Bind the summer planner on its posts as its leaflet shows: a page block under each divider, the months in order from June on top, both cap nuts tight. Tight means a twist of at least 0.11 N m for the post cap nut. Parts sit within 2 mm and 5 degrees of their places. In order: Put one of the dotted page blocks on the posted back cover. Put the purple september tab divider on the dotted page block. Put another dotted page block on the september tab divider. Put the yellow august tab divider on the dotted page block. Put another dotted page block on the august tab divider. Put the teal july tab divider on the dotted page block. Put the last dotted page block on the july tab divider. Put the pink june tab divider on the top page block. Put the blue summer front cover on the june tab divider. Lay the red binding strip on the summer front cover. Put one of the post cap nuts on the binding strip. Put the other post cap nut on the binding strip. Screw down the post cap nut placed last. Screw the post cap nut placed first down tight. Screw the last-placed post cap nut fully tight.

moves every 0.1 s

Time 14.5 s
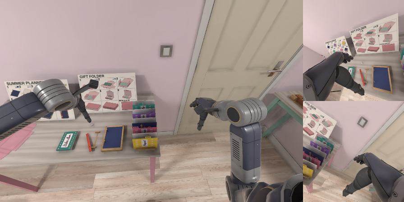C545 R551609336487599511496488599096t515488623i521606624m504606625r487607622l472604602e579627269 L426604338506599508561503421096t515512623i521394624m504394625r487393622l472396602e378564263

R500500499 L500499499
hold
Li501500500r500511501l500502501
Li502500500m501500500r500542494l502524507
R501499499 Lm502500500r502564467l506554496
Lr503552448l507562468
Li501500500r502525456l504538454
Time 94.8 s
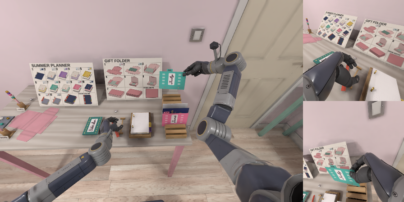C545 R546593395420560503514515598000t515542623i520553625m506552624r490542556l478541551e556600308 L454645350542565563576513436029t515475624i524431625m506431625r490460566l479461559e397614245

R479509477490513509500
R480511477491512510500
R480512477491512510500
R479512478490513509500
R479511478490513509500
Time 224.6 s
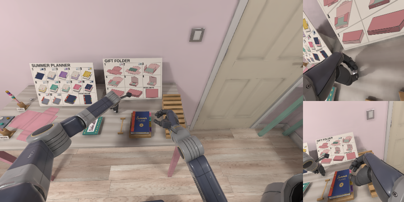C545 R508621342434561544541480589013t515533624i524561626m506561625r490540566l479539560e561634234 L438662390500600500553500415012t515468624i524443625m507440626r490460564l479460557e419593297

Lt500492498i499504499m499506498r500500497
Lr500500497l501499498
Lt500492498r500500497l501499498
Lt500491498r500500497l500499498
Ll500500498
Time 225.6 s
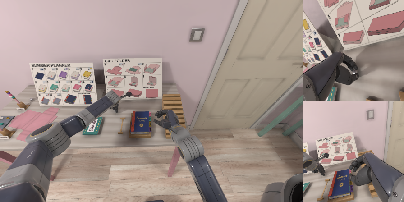C545 R508621342434561544541480589013t515533624i524561626m506561625r490540566l479539560e561634233 L438660390500600500553500415011t515468624i523443625m506440625r490459557l478458552e418592297

L500477499r499499499e494489503
L500474499e493487503
L501473499t500489497m500507498r499499499
L502473499500499500500
L503473497i500504499m500507497r500499499
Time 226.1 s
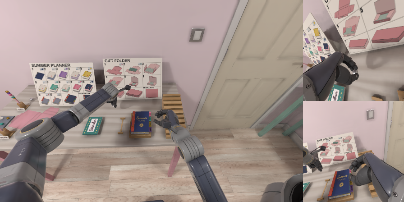C545 R508621342434561544541480589013t515533624i524561626m506561625r490540566l479539560e561634234 L439647390500600501553500415011t515467624i523443625m506440626r489458556l478458551e415587298

L511474492500497500500
L522477487499495500500
L533486482499494500500e510494507
L540495477500492500500e515498508
L542499475500491501500e520502508
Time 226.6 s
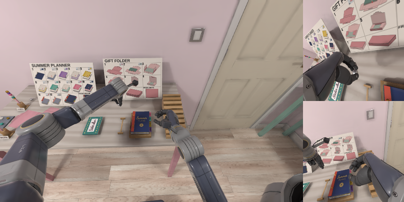C545 R508621342434561544541480589013t515533624i524561626m506561625r490540566l479539560e561634234 L452637382500600501561500421010t515467624i524444625m506440626r490457556l478458551e417584300

L542500475500491500500e524504509
L540500477499492500500e525503508
L535501479499493500500e524503507
L523505486500495500500e517503504
L511507493500497500500
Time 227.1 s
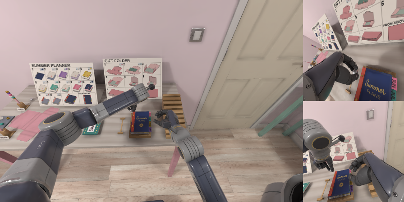C545 R508621342434561544541480589013t515533624i524561626m506561625r490540566l479539560e561634234 L471639372500600501572501431010t515467624i524444625m506440626r490457556l478458551e428586304

L504506496
L502503498
L501501499
hold
hold
hold
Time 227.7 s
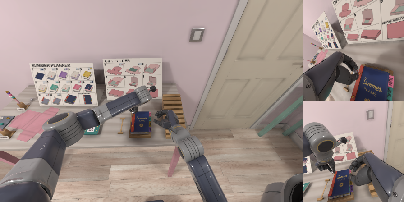C545 R508621342434561544541480589013t515533624i524561626m506561625r490540566l479539560e561634234 L473641371500600500573500431010t515467624i524444625m506440626r490457556l478458551e430587304

hold
L499504499
L499508500
L500510500500499500500
L501509500
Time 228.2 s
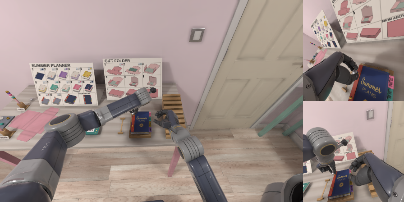C545 R508621342434561544541480589013t515533624i524561626m506561625r490540566l479539560e561634234 L473644371500600500573500432010t515467624i524444625m506440626r490457556l478458551e431588303

L500506499
hold
hold
Lt499489497m499508497
hold
L500500500
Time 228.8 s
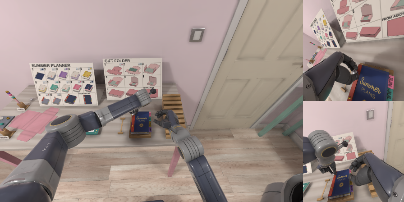C545 R508621342434561544541480589013t515533624i524561626m506561625r490540566l479539560e561634234 L473646371500600500573500432010t515467624i524444625m506440626r490457556l478458551e431589303

L500502500
L500503499
L500503498
L500503498
L500504499
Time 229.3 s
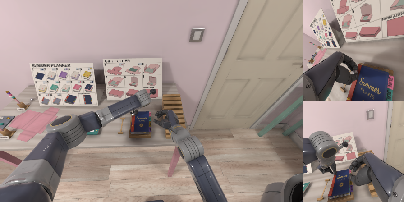C545 R508621342434561544541480589013t515533624i524561626m506561625r490540566l479539560e561634234 L473646372500600501573500432010t515467624i524444625m506440626r490457556l478458551e431589303

hold
hold
L500502498
L500500497
hold
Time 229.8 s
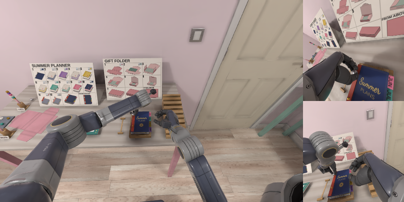C545 R508621342434561544541480589013t515533624i524561626m506561625r490540566l479539560e561634234 L473646371500600500573500432010t515467624i524445625m506440626r490457556l478458551e431589303

L501501497
Lt499490497i499502499m500509496
L501501498
L499500499
L498500499
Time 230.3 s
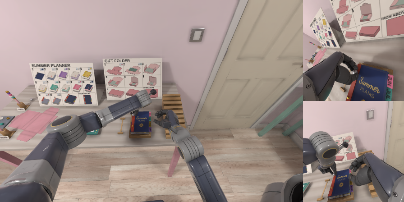C545 R508621342434561544541480589013t515533624i524561626m506561625r490540566l479539560e561634234 L473647371500600500573500432010t515467624i524444625m506440626r490457556l478458551e431590303

L499501499
L500502499
hold
L499501499
hold
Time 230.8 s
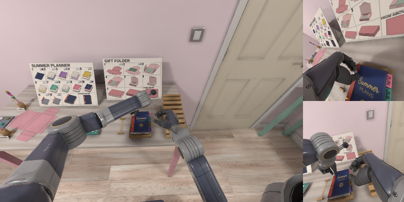C545 R508621342434561544541480589013t515533624i524561626m506561625r490540566l479539560e561634233 L473647371500600500573500432010t515467624i524444625m506440626r490457556l478458551e431590303

hold
L499500498
L498501497500504500500
L498501497500522500500e477499494
L498501498500541500500
L498500498500550500500e455498483
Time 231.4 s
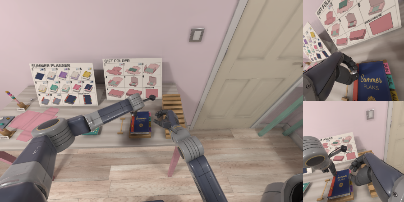C545 R508621342434561544541480589013t515533624i524561626m506561625r490540566l479539560e561634234 L473648371500600500539500408010t516467624i524444625m506441625r490457556l478458551e422590300

L498500498500551500500t496489496
L498500498500547500500e467492485
L498501499500544500500e475485491
L498501499500540500500
L497500499500536500500
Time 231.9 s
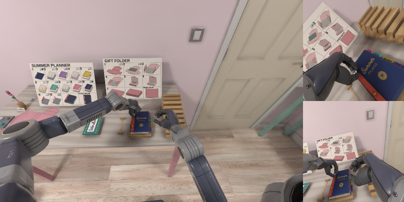C545 R508621342434561544541480589013t515533624i524561626m506561625r490540566l479539560e561634234 L473647370499600499458499409010t516467624i524444625m506441625r490457556l478458551e406584294

L497500500500534499500
L498500501501527499500e500502499
L498499501501514499500
Lt495490497
hold
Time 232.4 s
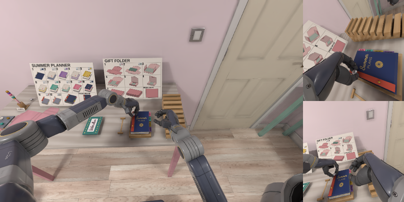C545 R508621342434561544541480589013t515533624i524561626m506561625r490540566l479539560e561634234 L473647370500600500432500427010t516468624i524444625m506441625r490457556l478458551e406585293

L498500501501500500500
hold
hold
L500500499500500500500
hold
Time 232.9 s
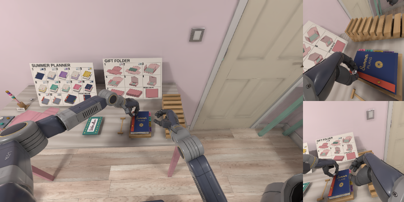C545 R508621342434561544541480589013t515533624i524561626m506561625r490540566l479539560e561634234 L473647370501600500432500427010t515468624i523444625m506441625r490457556l478458551e405585293

hold
hold
L500499499i500501500
hold
hold
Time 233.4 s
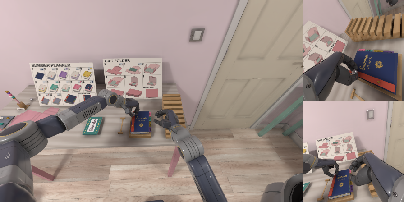C545 R508621342434561544541480589013t515533624i524561626m506561625r490540566l479539560e561634234 L474647370501600500432500427011t514468624i524444625m506440626r490457556l478458551e405585293

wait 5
Lt498491498m500507497
Lt499496499m500503499
Lt500501500i500499500m500499500
Lt500502500i500498500m500498500
Lt500503500i500496500m500497500
Lt499504500i500495500m500496500
Lt500509500i500487500m500491500r500501504l501502502
Lt500505500i500489500l500501503
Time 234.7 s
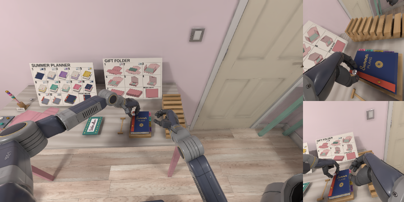C545 R508621342434561544541480589013t515533624i524561626m506561625r490540566l479539560e561634234 L473647370501600500432500427027t514475625i524434625m506433626r490458558l479459552e405585293

Lt501503500r500502507l501502506
Ll500500504
Lr500500503l500500502
L499498500m501500500r500500502l500500502
L498495501r500500502
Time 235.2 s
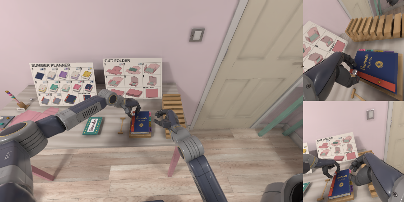C545 R508621342434561544541480589013t515533624i524561626m506561625r490540566l479539560e561634234 L473647370501600500432500427032t515477624i524430625m506429626r490459564l478460557e405585293

L498489501
L499483500r500500502l500500501
L497474498
L494468495500500501500
L487467491500503501500l501501501e487484495
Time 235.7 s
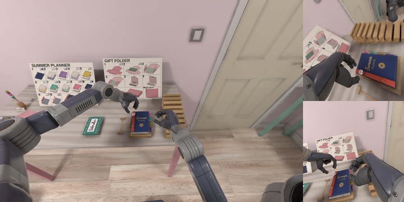C545 R508621342434561544541480589013t515533624i524561626m506561625r490540566l479539560e561634234 L471634369500600500431500427032t515477624i524430625m507429626r490459566l478460559e403580292

L478470487500507500500e482487489
L470476483500512500500e479494482
L464481480500515500500e480500480
L462484478499516500500e482501480
L461485477499516500500e484502480
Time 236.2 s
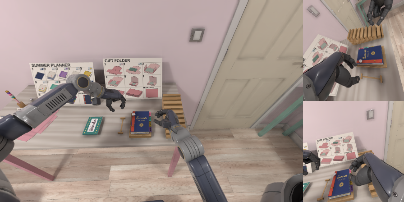C545 R508621342434561544541480589013t515533624i524561626m506561625r490540566l479539560e561634234 L452623359500600500416500446032t515477624i524429625m507429626r490459566l479461560e392577282

R501499499 L461486478500517500500e486501481
L461486478499517500500e488498483
L461486478499516500500e489495485
L461486478499516500500e491494488
L461485478499517500500e492492489
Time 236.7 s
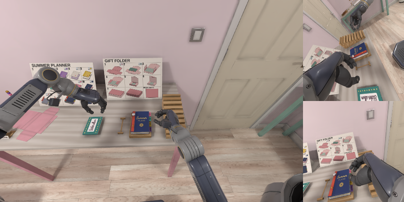C545 R508621342434561544541480589013t515533624i524561626m506561625r490540566l479539560e561634234 L431615348500600500403500475032t515477624i524429625m507429626r490459566l479461560e384575272

L462485479500516500500
L475490485500511500500
hold
L500500499
hold
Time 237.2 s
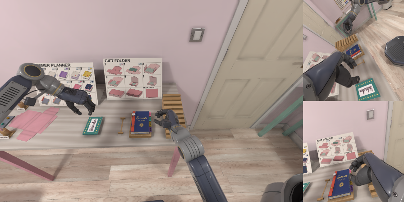C545 R508621342434561544541480589013t515533624i524561626m506561625r490540566l479539560e561634234 L422612343501600501401501488032t515477624i524430625m507429626r490459566l479461560e382573269

hold
hold
hold
L502500499
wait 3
B501501500
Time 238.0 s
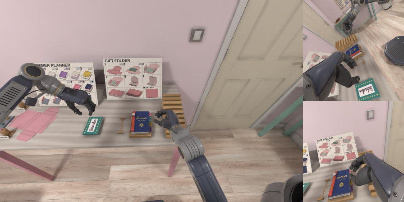C545 R508621342434561544541480589013t515533624i524561626m506561625r490540566l479539560e561634234 L422612343500600500401500488032t515477624i524429625m507429626r490459566l479461560e382573269

B502504500
B505510500
B508517500
B512523500
B515529500
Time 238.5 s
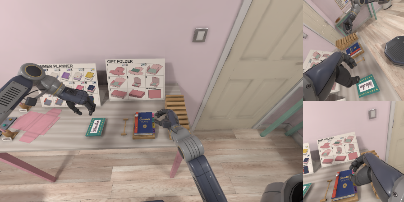C545 R508621342434561544541480589013t515533624i524561626m506561625r490540566l479539560e560634234 L422612343500600500401500488032t515477624i524429625m507429626r490459566l479461560e382574270

B517534501
B519539501
B522543500
B524547500
B526551500
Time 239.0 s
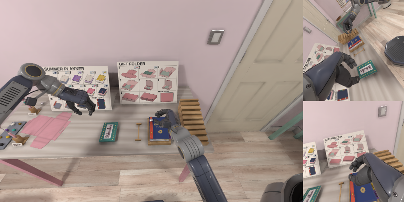C545 R508621342434561544541480589013t515533624i524561626m506561625r490540566l479539560e560634234 L422612343500600500401500488032t515477624i524429625m507429626r490459566l479461560e382573270

B528555500
B529558501
B530560501
B531562500
B532563500
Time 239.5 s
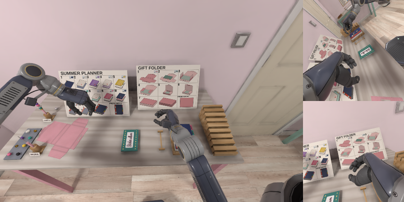C545 R508621342434561544541480589013t515533624i524561626m506561625r490540566l479539560e561634234 L422612343500600500401500488032t515477624i524430625m507429626r490459566l479461560e382573269

B532563501
B532563501
B532563500
B531561500
B530559500
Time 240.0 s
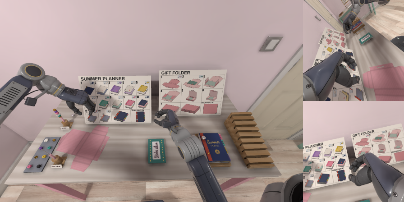C545 R508621342434562544541480589013t515533624i524561626m506561625r490540566l479539560e561634234 L422612343500600500401500488032t515477624i524430625m507429626r490459566l479461560e383573269

B529557501
B527554501
B525551500
B524547500
B522542500
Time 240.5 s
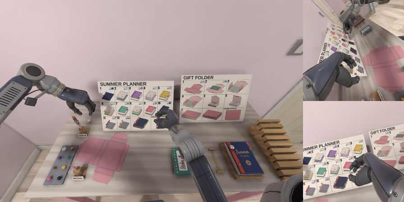C545 R508621342434562544541480589013t515533624i524561626m506561625r490540566l479539560e562634234 L422612343500600500401501488032t515477624i524430625m507429626r490459566l479461560e383573269

B519537500
B516532500
B513527501
B510521501
B508515500
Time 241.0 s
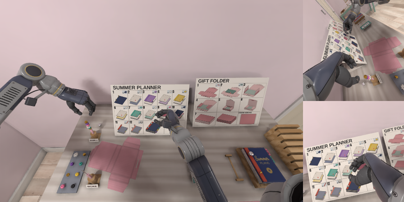C545 R509621342434562544541480589013t515533624i524561626m506561625r490540566l479539560e562634233 L423612343500600500401501488032t515477624i524430625m507429626r490459566l479461560e383573269

B505509500
hold
hold
hold
hold
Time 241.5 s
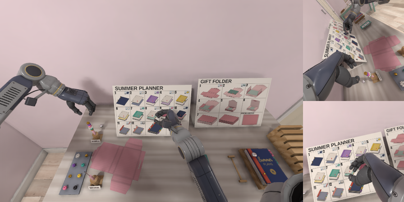C545 R508621342434561544541480589013t515533624i524561626m506561625r490540566l479539560e561634234 L422612343500600500401500488032t515477624i524429625m507429626r490459566l479461560e382573269

hold
hold
hold
hold
L502500501
